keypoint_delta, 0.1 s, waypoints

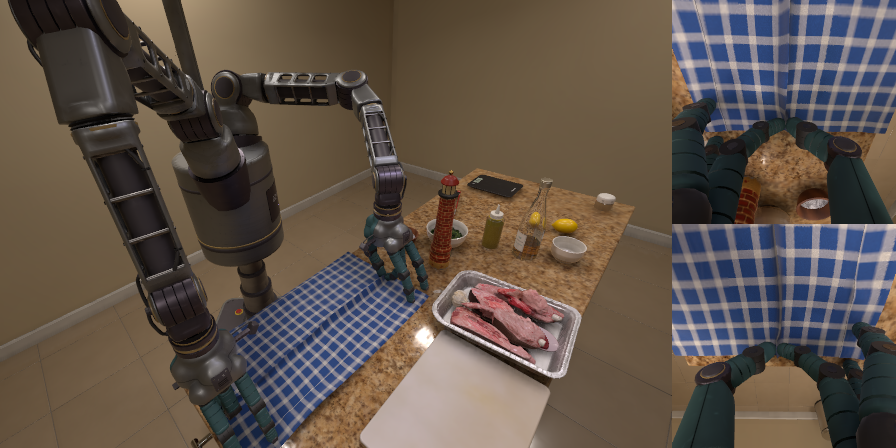R -301 741 409, 0 100 1, 70 1 -71, 0, tips 0 -29 230, 37 125 232, 0 0 231, -37 124 232. L 124 739 841, 0 100 1, -71 -1 71, 0, tips 0 17 232, 37 -125 232, 0 -9 235, -37 -127 231. Camera 1679, -3 53 84, 100 6 0

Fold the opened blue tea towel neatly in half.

R499495501505500495499500501t500513496i500499500m500483491r500500500 L500495501500500498500500498t500481492i500500500m500527486r500502500
